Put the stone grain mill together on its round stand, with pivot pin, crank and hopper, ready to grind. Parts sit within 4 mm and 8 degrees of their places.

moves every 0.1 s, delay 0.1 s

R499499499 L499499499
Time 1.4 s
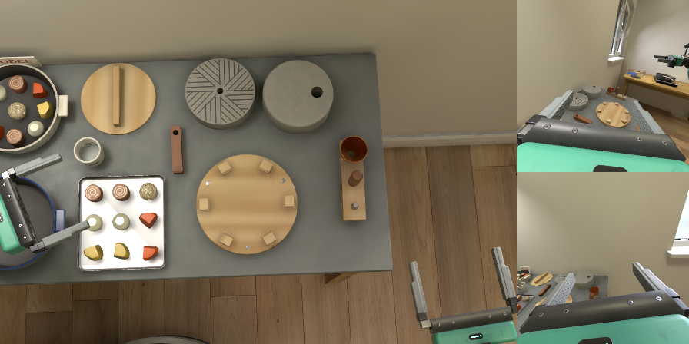C578 R577752272485507599598486516110e555825174 L431773301591507541541502409110e349831217

R499497499 L499497499
R499492499e500493500 L499493499e500493500
R499485499e499486500 L499486499e500486499
R498479498e499480500 L499480499e500480499
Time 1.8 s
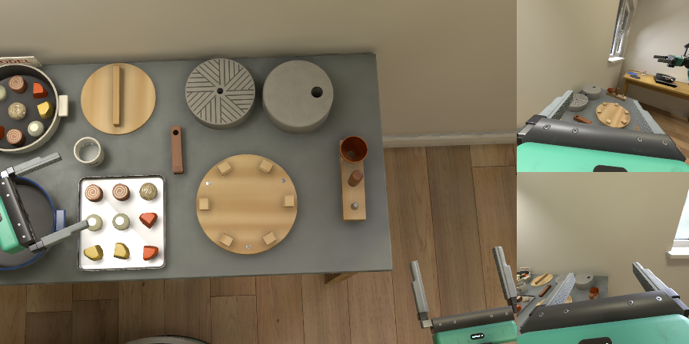C578 R577749272485507599598486516110e556822174 L431770302591507541541502409110e349828217

R498475498e502477501 L499475499e500478502
R499472499e505476502 L499472499e500477505
R500474499e504477502 L499474499e500478503
R499477499e501479501 L499478499e500479500
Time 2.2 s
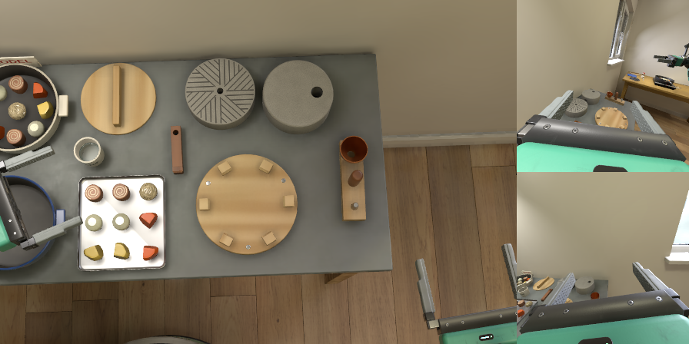C578 R577738272485507599598486516110e557812175 L431759302591507541541502409110e349819218

R499478499e500479500 L499479498e500479499
R499477499e500479500 L499478498e500479500
R499478499e500479500 L499478499e500479500
R498478499e499479500 L499478499e500479500
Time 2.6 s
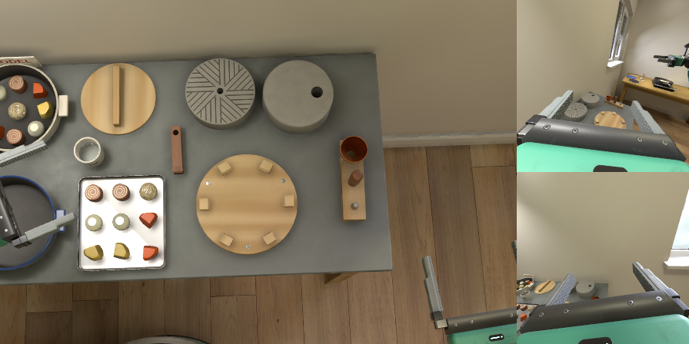C578 R577729272485507599598486516110e557803175 L431750301591507541541502409110e349810218

R498478499e500479500 L499478499e500479500
R499479498e499480500 L499479499e500479499
R499479498e499479500 L499479499e500479499
R499478499e500479500 L499478499e500479500
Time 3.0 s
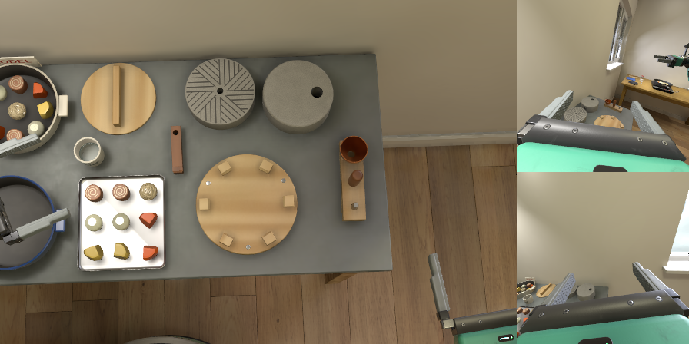C578 R577720272485507599598486516110e556794174 L431741302591507541541502409110e349801218

R499479499e499479500 L499480499e500479499
R499484499e495482499 L499485499e500481495
R499491498e495490499 L499492498e500489496
Re498497500
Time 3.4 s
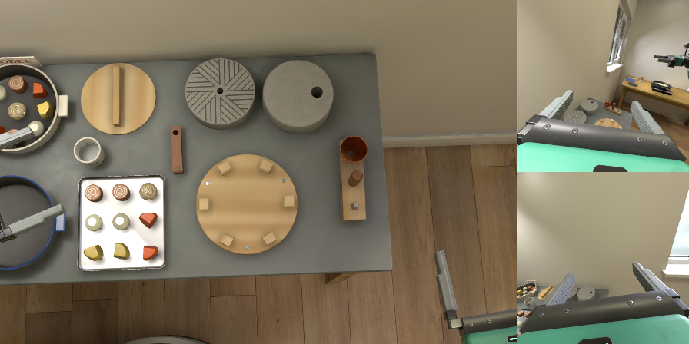C578 R577714272485507599598486516110e555787174 L431735301591507541541502409110e349793217

hold
hold
B501500498
B510503488
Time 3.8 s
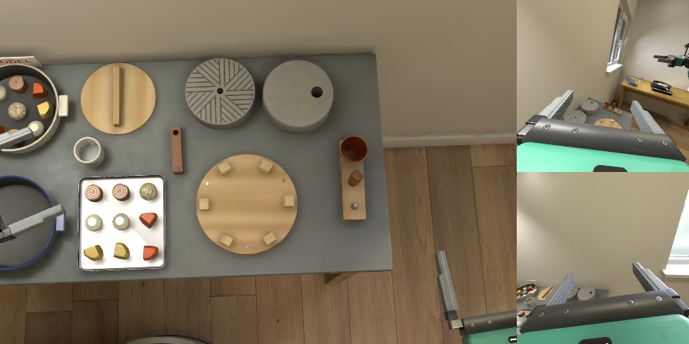C578 R578714272485507599598487516110e555787174 L431735302591507541541502409110e349793217

B524508470
B537512453
R497500506 B544513444
B543513446
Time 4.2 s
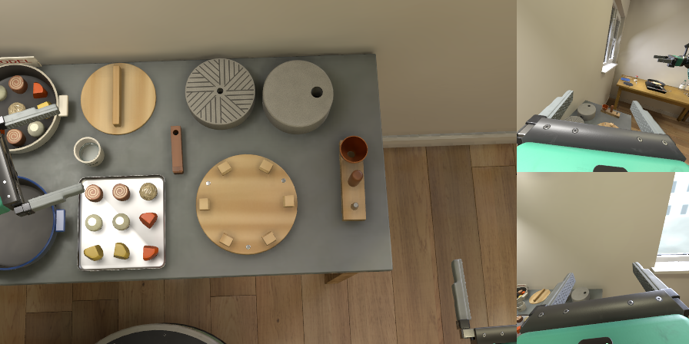C578 R585714268497507600599486504110e551787174 L443735315595507530530502405110e352793241

L500499499 B535511456
B520506474
hold
hold
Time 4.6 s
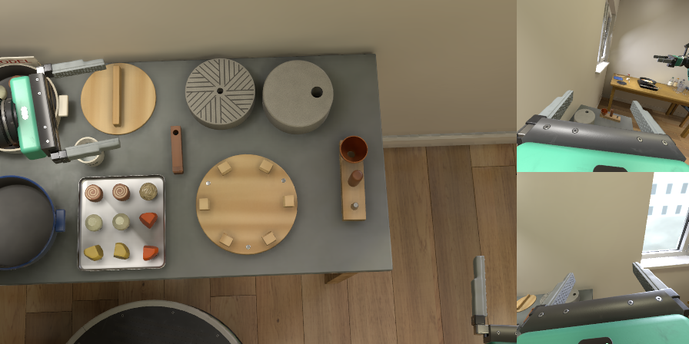C578 R590714267506507600599486495110e548787174 L453736325597507521521502402110e356793258

hold
hold
hold
hold
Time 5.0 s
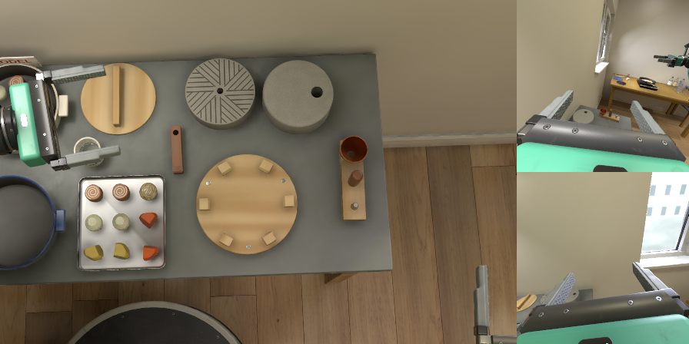C578 R590714266506507600599486495110e548787174 L453735324597507522521502402110e356793258

hold
hold
hold
hold
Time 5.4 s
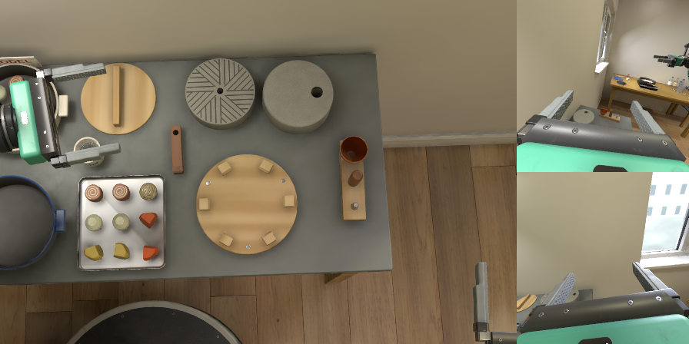C578 R590714265506507600599486495110e548787174 L453735324597507522521502402110e356793258

R494504504499498500500 L499502501
R489510509498496500500 L500505502500500501500
R480520518495492501500 L501511503499501503500
R472528525493488501500 L502516505499501504500
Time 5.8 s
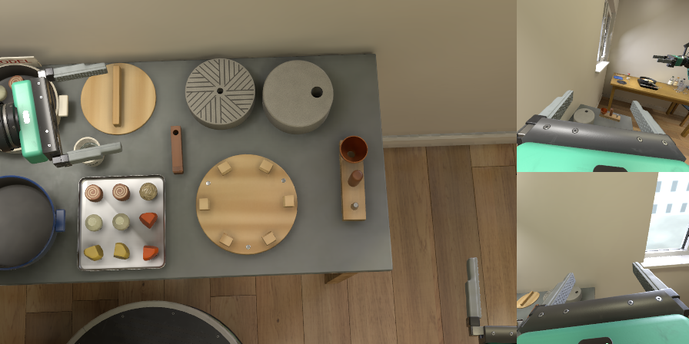C578 R586719270499511599599487502110e548788174 L454738325597509521521502402110e355793258

R467533530492486501500 L504523509499500505500
R466536531492486500500 L505528511499500505500
R466536532491485499500 L505531512499500506500
R465536531491485499500 L505532512498499507500
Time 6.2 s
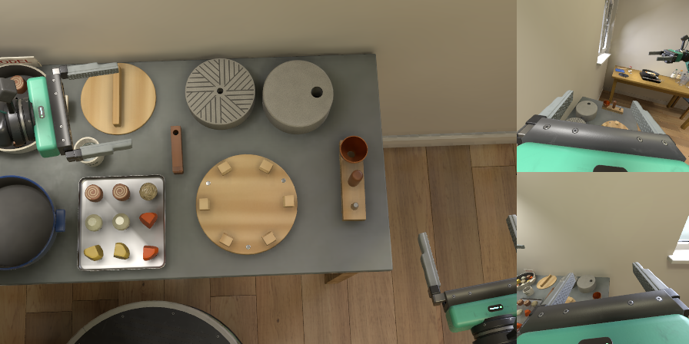C578 R573734284479523595596489524110e548788175 L456749330596517520520502402110e355793258

R465537531491485499500 L505532513498498507500
R465537531491485498500e509498516 L506533513498498507500
R466536531491485498500 L505533513498499507500
R465537531492485497500 L505533513498499507500
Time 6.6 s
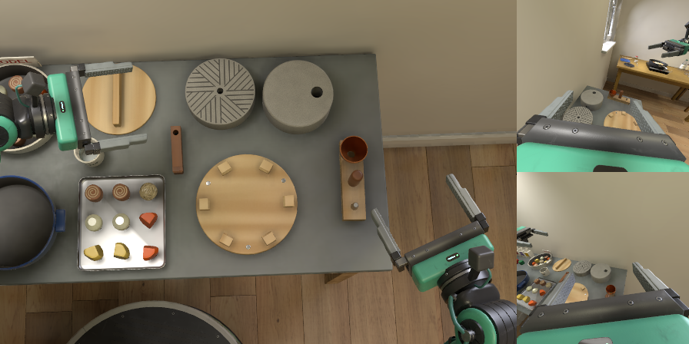C578 R558751298459535584588492546110e552786181 L459764336594527522522501403110e356793259

R466537530492485497500 L505533513499499507500
R466536530492485496500 L505533512499500507500
R467535530492486495500e507498535 L505532512498501507500
R467536530493486495500 L505532512498502507500
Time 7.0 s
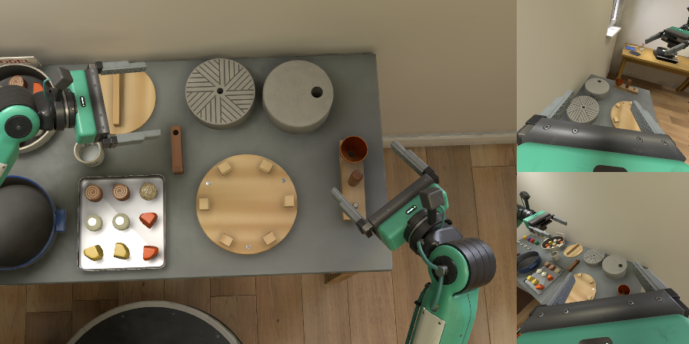C578 R545767311445547569576494565110e556785192 L462778342590537521522501402110e359792262

R467537531493486495500 L505533512498503507500
R468536530493486494500 L505532512499503507500
R468535530493486494500 L506532511499504507500
R468536530494485494500e491498547 L505532511499504507500
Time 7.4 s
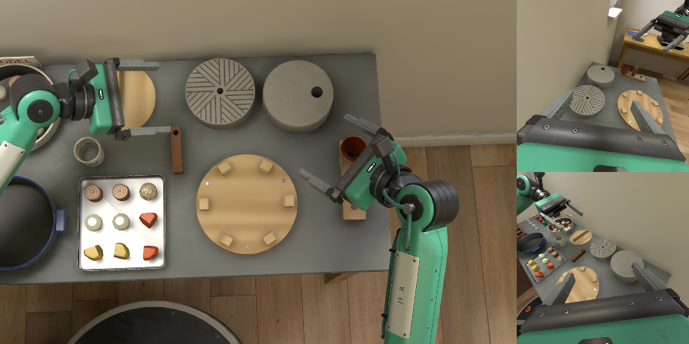C578 R531783325437558551560496580110e556784209 L465792347587547515517501401110e362790267

R468536530495486493500e487497548 L505532511499505507500
R468536530495486492500e485495548 L505532512499505507500
R469536530495486492500e483492549 L505532512499505507500
R469536530495486492500e481491549 L504531511499504507500
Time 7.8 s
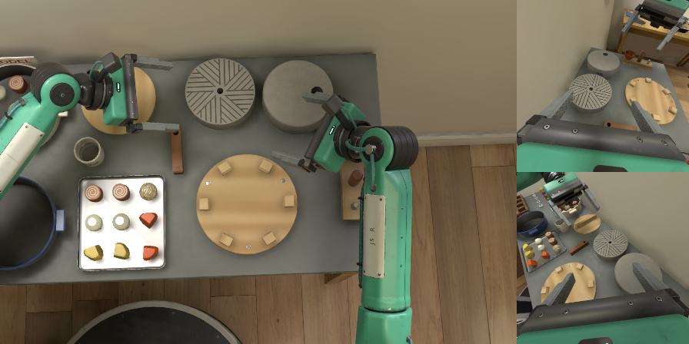C578 R519799338434568532542498591110e550782229 L468807352583556508510500400110e367788273

R469535530496486492500e478488549 L504528510499503507500
R470534529497487492500e475486549 L504525508500503506500
R474531526498488492500e475484545 L503518507500502504500
R478527522498489492500e476484540 L501515505500501503500
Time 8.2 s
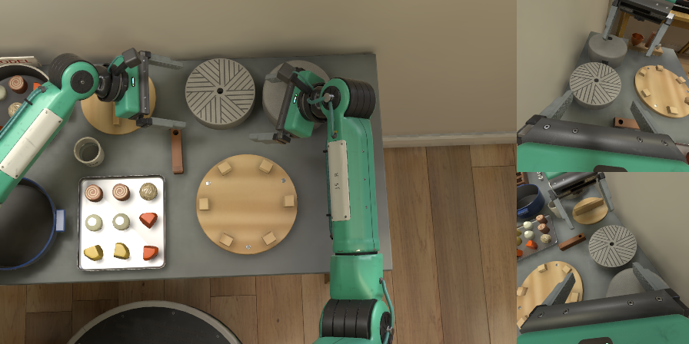C578 R507814351437577515523500597110e541777249 L469818357578562504505500400110e372785278

R484519516499493494500e481486530 L501509504500500503500
R490511509500496497500e487490519 L501506501500500502500
R496504503e493495510
hold
